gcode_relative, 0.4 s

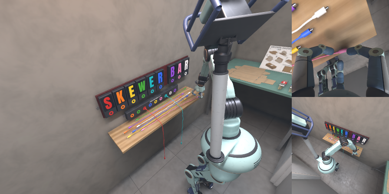R 385 -376 825, 19 -13 -97, -85 -52 -10, 36, tips 0 -26 133, 22 13 133, -23 13 132. Base. Camera -243 711 1661, 68 -47 -56, -62 -78 -10

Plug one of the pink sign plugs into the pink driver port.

G91 G1 X-3.2 Y6.6 Z1.3 A-7.2 B-6.8 C-12.8 S35.3
